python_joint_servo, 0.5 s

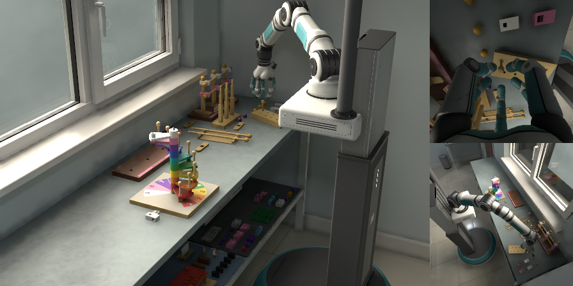R joints 48 64 63 0 53 -165, 517 -505 842, 0 0 -100, -46 89 0, 39, tips 0 -27 147, 26 -9 146, 16 22 147, -17 23 147, -27 -9 147. Torso joints 725. Base. Camera -553 2126 1865, 41 -81 -41, -89 -45 0
arm.servo_j([0.835, 1.122, 1.102, -0.001, 0.917, -2.884])
arm.gripper.move(0.039)
arm.move_thumb(0.000, -0.027, 0.147)
arm.move_index(0.026, -0.009, 0.146)
arm.move_middle(0.016, 0.022, 0.147)
arm.move_ring(-0.017, 0.023, 0.147)
arm.move_little(-0.027, -0.009, 0.147)
torso.move(0.725)
base.move(0.000, 0.000, 0.000)

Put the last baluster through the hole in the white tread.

arm.servo_j([0.835, 1.175, 1.077, 0.010, 0.888, -2.882])
arm.gripper.move(0.022)
arm.move_thumb(0.000, -0.018, 0.147)
arm.move_index(0.018, -0.006, 0.147)
arm.move_middle(0.011, 0.015, 0.147)
arm.move_ring(-0.011, 0.016, 0.147)
arm.move_little(-0.016, -0.005, 0.146)
